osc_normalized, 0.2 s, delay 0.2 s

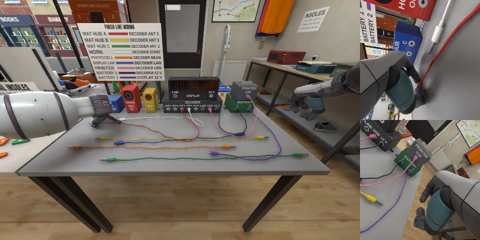R 699 -500 144, 10 -25 -96, 99 0 10, 5, tips 24 40 134, 26 76 135, 9 54 93. L 836 484 6, -1 67 -74, -99 -12 -9, 0, tips 24 -44 133, 27 -73 135, 9 -54 87. Base. Head 0 33. Camera 266 0 399, 84 0 -55, 0 -100 0

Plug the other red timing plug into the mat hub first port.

[0.000, 0.000, 0.000, 0.000, 0.000, 0.000, 0.91, 0.000, 0.000, 0.000, 0.000, 0.000, 0.000, 0.000, 0.000, 0.000, -0.001, -0.001, 0.008, 0.000, 0.000, 0.000, 1.00, 0.000, 0.000, 0.000, 0.000, 0.000, 0.000, 0.000, 0.000, -0.008, 0.000, 0.000, 0.000, 0.000, 0.000]
